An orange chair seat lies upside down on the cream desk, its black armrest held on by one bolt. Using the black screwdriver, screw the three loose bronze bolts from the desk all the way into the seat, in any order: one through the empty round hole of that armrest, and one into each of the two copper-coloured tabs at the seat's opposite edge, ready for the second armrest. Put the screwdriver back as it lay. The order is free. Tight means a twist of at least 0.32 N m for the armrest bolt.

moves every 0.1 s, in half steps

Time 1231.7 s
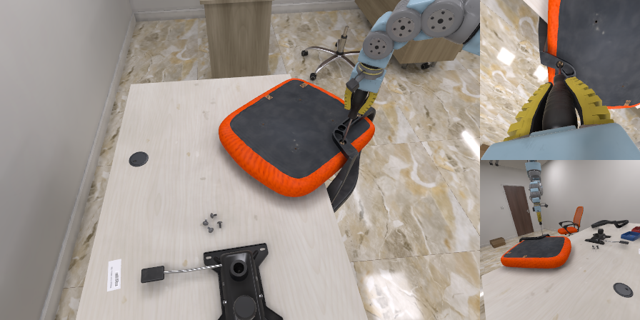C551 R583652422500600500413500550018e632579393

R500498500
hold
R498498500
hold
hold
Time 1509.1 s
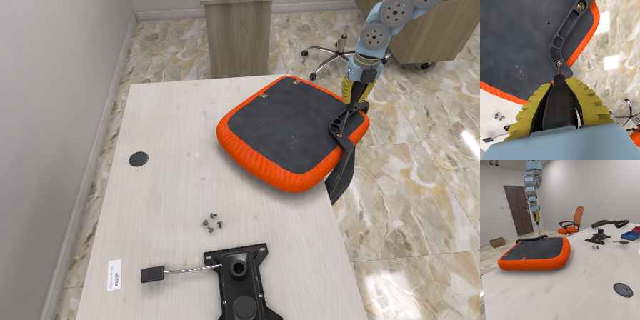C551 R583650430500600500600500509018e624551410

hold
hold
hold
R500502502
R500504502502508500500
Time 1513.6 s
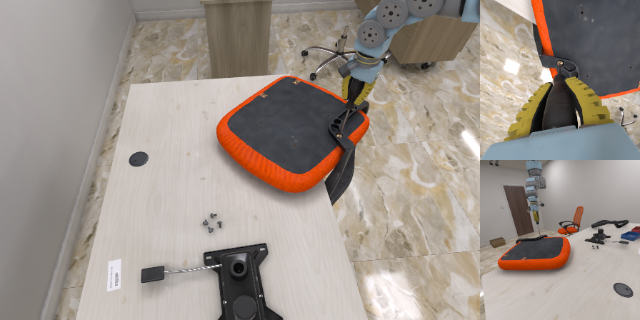C551 R582649430500600500425500567018e621560395

R502500502500394500500
R502502504498394498500
R500498502498392500500
R500498498500390500500
R500498498500390500500
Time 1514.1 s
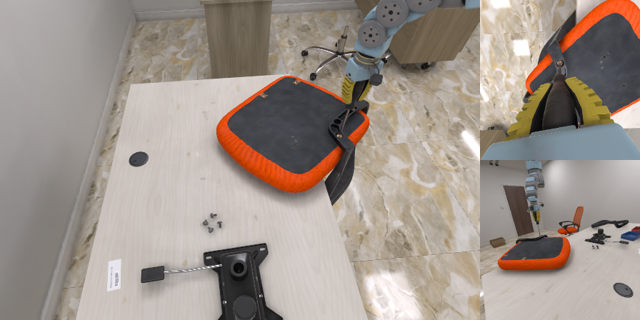C551 R582649430500600501405500469018e619553398

R500498498500390498500
R498496504498388500500
R502498500498388500500
R502500502498390500500
R500498502498390500500
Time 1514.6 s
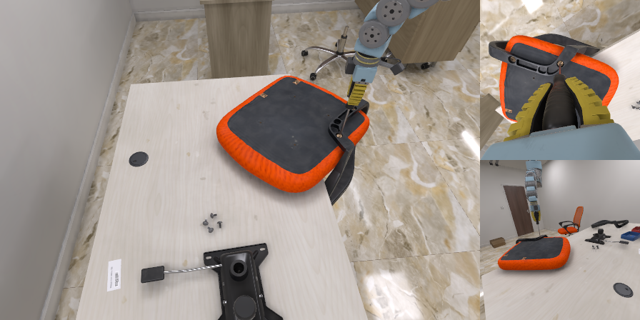C551 R582649430500600501492501400018e619548404

R502500502498390500500
R502500498500390500500
R500500498500390500500
R500500502498388500500
R500500502498390500500
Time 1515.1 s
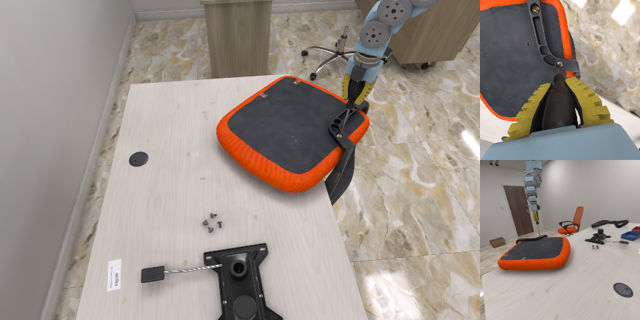C551 R583649430500600500584500446018e621548408

R500502500500390500500
R498502498500390500500
R498500500498424500500
R500500500498470502500
hold
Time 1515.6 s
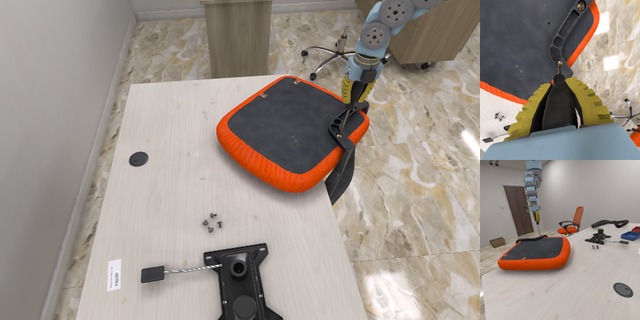C551 R583650430500600500600500509018e624551409

R500498502500500500500
R500498500
hold
R500500500
R500502502
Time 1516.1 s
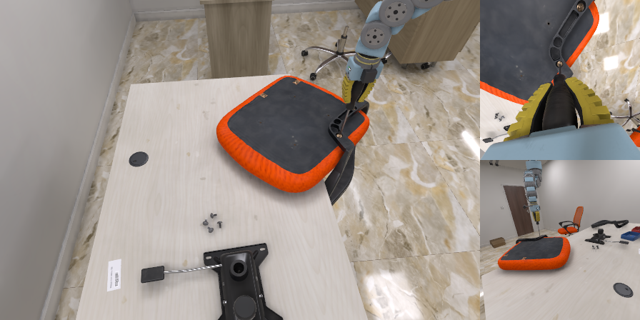C551 R583650430500600500600500509018e624551410

hold
R500502500
hold
hold
hold
R500502498
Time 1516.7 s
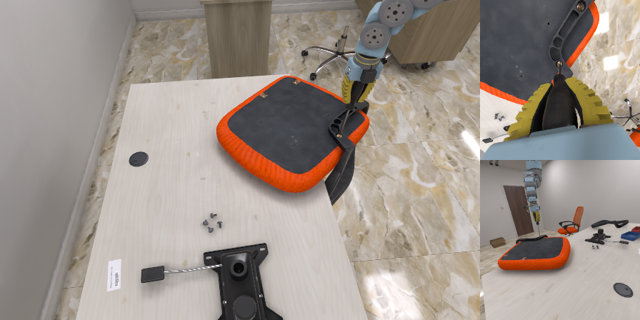C551 R583650430500600500600500509018e624551410

hold
R498502498
hold
hold
hold
R500502498
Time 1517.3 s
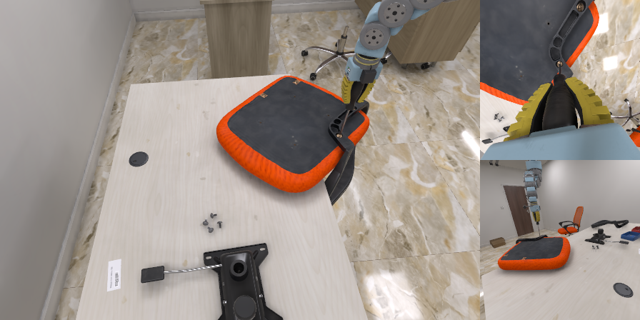C551 R583650430501600500600499509018e624552409

hold
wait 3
R500502500
hold
hold
R498502498
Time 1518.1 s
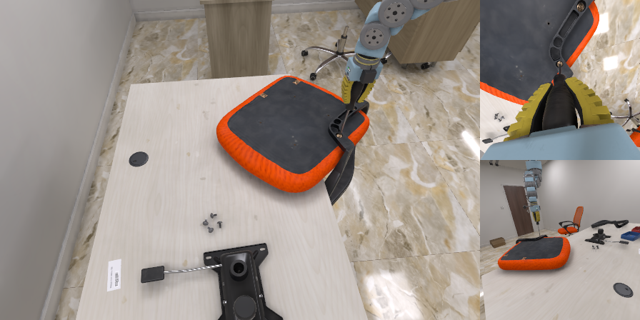C551 R583650430500600500600500509018e624551409

hold
hold
hold
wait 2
R502502500
hold
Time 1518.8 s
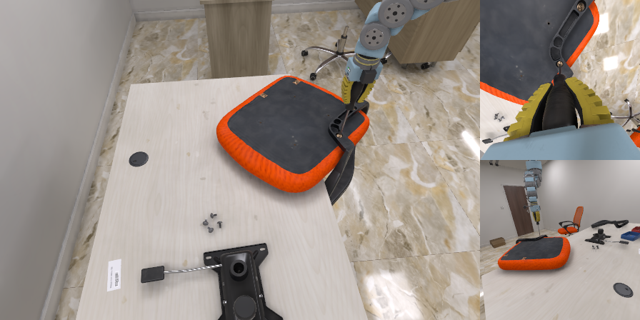C551 R582650430500600500600500509018e624551409

R500502498
hold
hold
hold
R502502500
hold
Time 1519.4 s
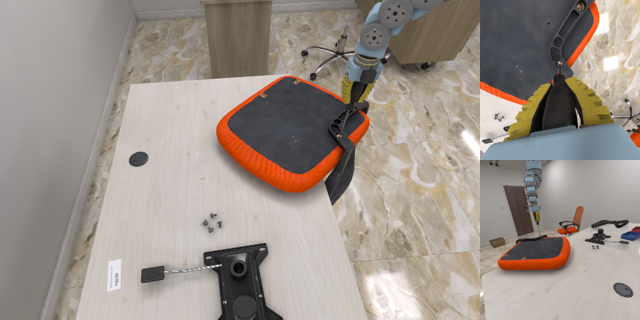C551 R582650429500600501600500509018e624551409

R502502500
hold
hold
R502502498
hold
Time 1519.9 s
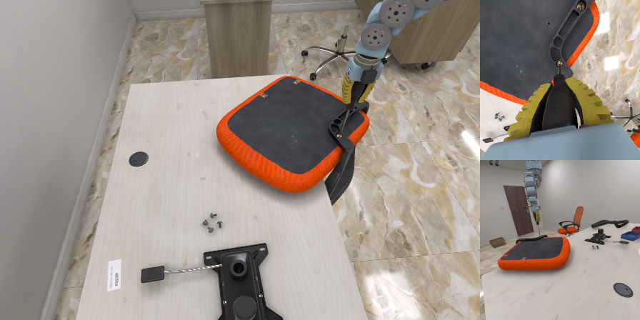C551 R583650429500600500600500509018e624550409

hold
hold
R498502502
R496502504
hold
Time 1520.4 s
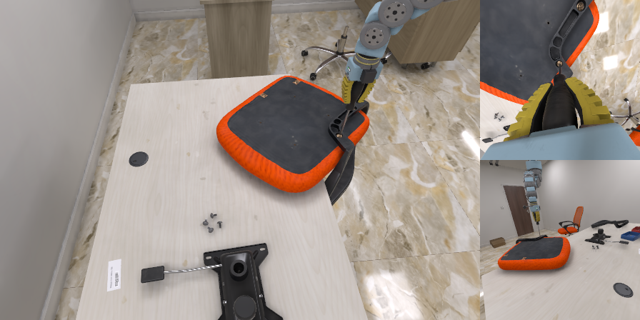C551 R583650430501600499600499509018e624552410

hold
R498502502
hold
hold
R496502502
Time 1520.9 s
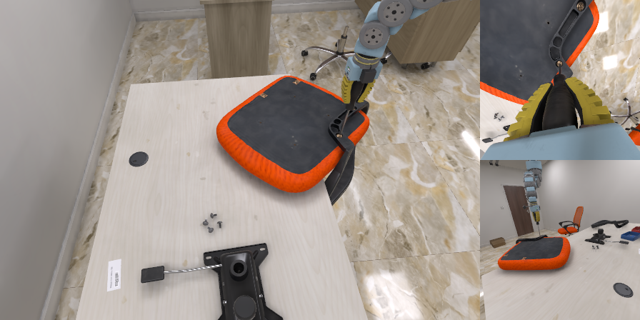C551 R583650430501600499600499509018e624552410

hold
hold
R498502502
hold
hold
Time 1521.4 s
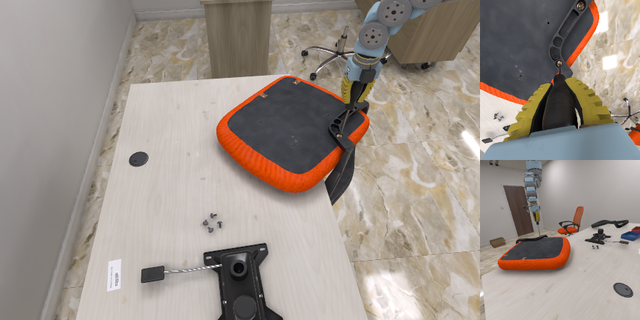C551 R582650430501600499600499509018e624553410

R500502502
hold
hold
hold
hold
R498502502
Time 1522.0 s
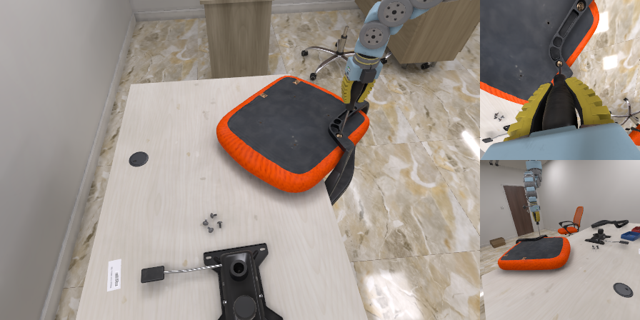C551 R583650430501600499600499509018e624552410

hold
hold
hold
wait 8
R496502502
hold
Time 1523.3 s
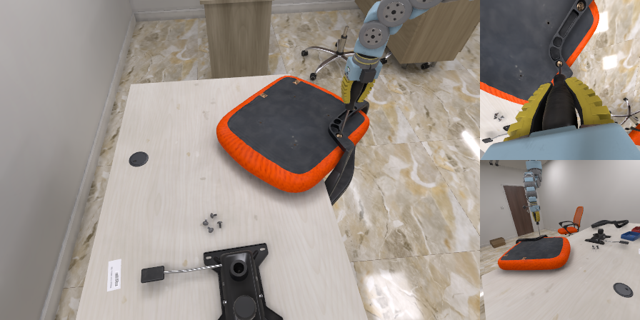C551 R582650430501600499600499509018e624553410

hold
R498502502
hold
R500500502
R502498500
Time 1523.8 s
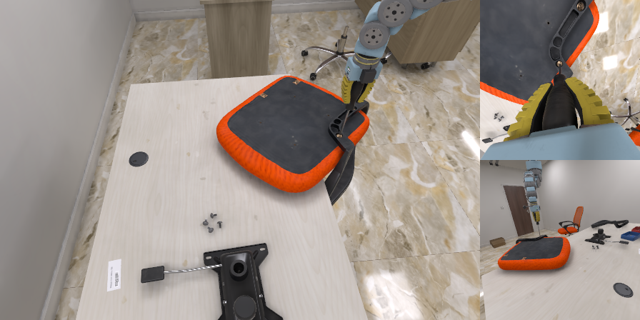C551 R582650430500600500600500509018e624552410

hold
hold
R500500498
R500502498
R500502500
hold
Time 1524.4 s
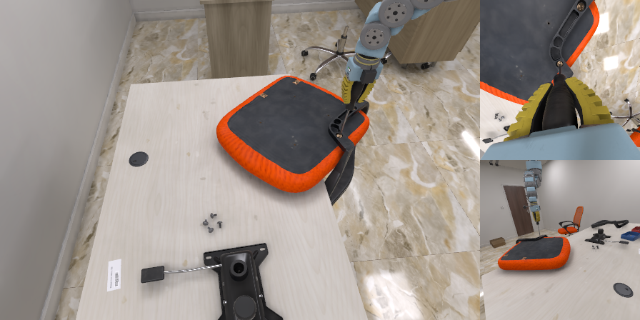C551 R583650430500600500600500509018e624551409

hold
hold
R500500500
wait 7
R500498500
hold
hold
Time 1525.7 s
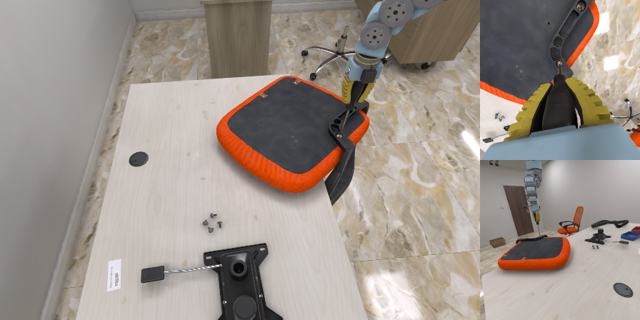C551 R583650430500600500600500509018e624551409

R500502500
hold
hold
R500500498
R500498498
hold
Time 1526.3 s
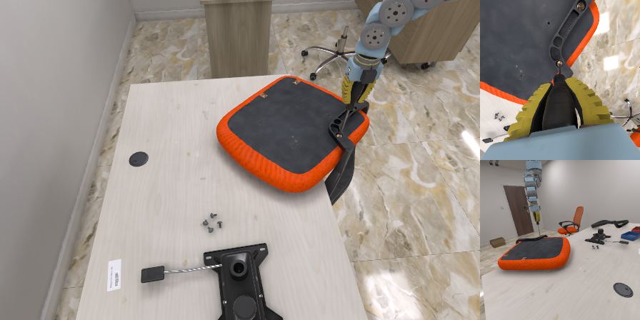C551 R583650429500600500600500509018e624551409

hold
hold
R500502500
hold
hold
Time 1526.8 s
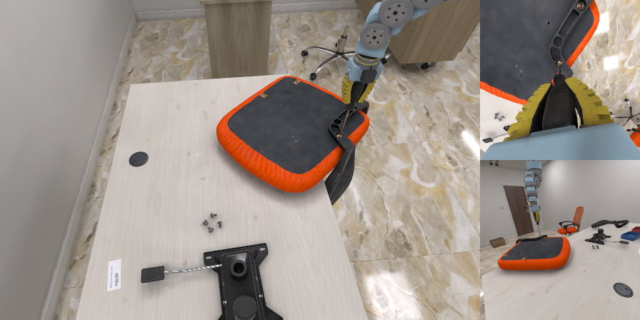C551 R583650429500600500600500509018e624551409

R500502502
R500502504
hold
hold
R500502502
R500502504
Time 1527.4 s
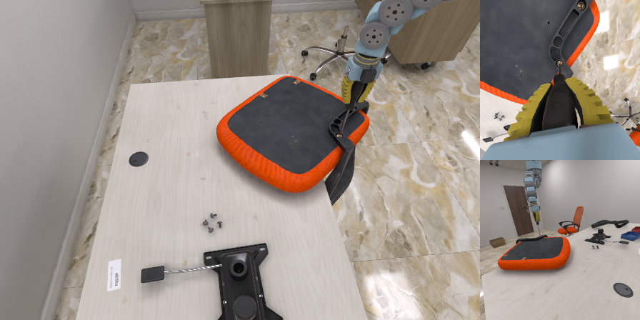C551 R583650430500600499600500509018e624552410

hold
hold
hold
R500502502
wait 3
R500500502
R502498500
R500496498
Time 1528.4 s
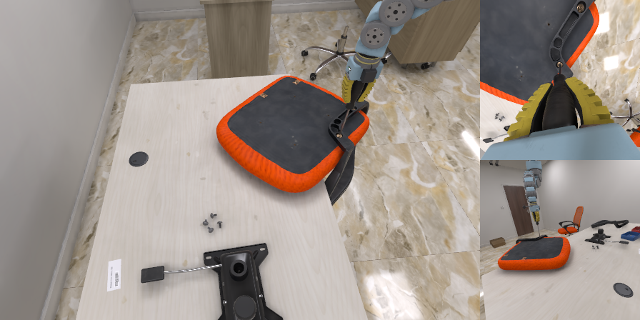C551 R583650430500600500600500509018e624551410

R500496496
hold
hold
hold
R498500498
R498502498
